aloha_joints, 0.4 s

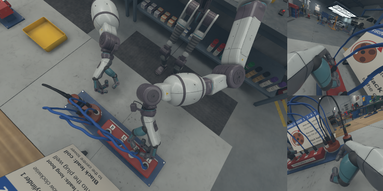R joints 88 41 -78 94 31 -32 112, 877 -28 62, 24 77 -59, 95 -30 -1, 13, tips 24 34 133, 26 82 135, 9 54 93. L joints 83 26 -52 75 -1 -85 139, 1014 270 124, 79 -5 -62, -4 -100 3, 14, tips 24 -34 133, 26 -83 135, 8 -54 93. Torso joints 465. Base. Camera 994 231 719, -31 -16 -94, -64 77 8
[1.444, 0.453, -0.901, 1.317, -0.023, -1.486, 2.419, 0.11, 0.024, -0.034, 0.133, 0.026, -0.083, 0.135, 0.008, -0.054, 0.093, 1.537, 0.718, -1.359, 1.645, 0.540, -0.558, 1.952, 0.11, 0.024, 0.034, 0.133, 0.026, 0.082, 0.135, 0.009, 0.054, 0.093, 0.465, 0.000, 0.000, 0.000]

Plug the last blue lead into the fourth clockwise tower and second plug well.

[1.448, 0.442, -0.931, 1.284, -0.068, -1.476, 2.413, 0.11, 0.024, -0.034, 0.133, 0.026, -0.083, 0.135, 0.008, -0.054, 0.093, 1.537, 0.718, -1.359, 1.645, 0.540, -0.558, 1.952, 0.11, 0.025, 0.034, 0.133, 0.026, 0.082, 0.135, 0.009, 0.054, 0.092, 0.465, 0.000, 0.000, 0.000]
